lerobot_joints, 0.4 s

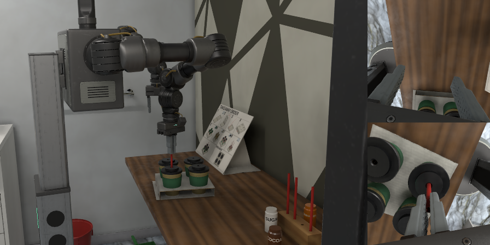R joints 93 0 -119 122 -64 -12 94, 344 -55 184, 0 -1 -100, -91 -41 1, 6. L joints 108 51 -117 128 -73 1 54, 415 331 284, 0 0 -100, 93 -36 0, 70. Torso joints 885. Base. Camera -184 -1546 614, 36 91 -20, 93 -37 -1
{"right_j1.pos": 93.1, "right_j2.pos": 0.2, "right_j3.pos": -118.6, "right_j4.pos": 122.0, "right_j5.pos": -63.9, "right_j6.pos": -11.7, "right_j7.pos": 93.9, "right_grip.pos": 6, "left_j1.pos": 107.7, "left_j2.pos": 50.7, "left_j3.pos": -116.7, "left_j4.pos": 127.7, "left_j5.pos": -73.2, "left_j6.pos": 1.2, "left_j7.pos": 53.6, "left_grip.pos": 63, "t1.pos": 885.0, "forward.pos": 0.0, "left.pos": 0.0, "turn_left.pos": 0.0}

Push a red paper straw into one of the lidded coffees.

{"right_j1.pos": 91.7, "right_j2.pos": 0.2, "right_j3.pos": -119.3, "right_j4.pos": 121.3, "right_j5.pos": -63.6, "right_j6.pos": -13.3, "right_j7.pos": 93.2, "right_grip.pos": 0, "left_j1.pos": 107.7, "left_j2.pos": 50.7, "left_j3.pos": -116.7, "left_j4.pos": 127.7, "left_j5.pos": -73.2, "left_j6.pos": 1.2, "left_j7.pos": 53.6, "left_grip.pos": 63, "t1.pos": 885.0, "forward.pos": 0.2, "left.pos": 0.0, "turn_left.pos": 0.0}
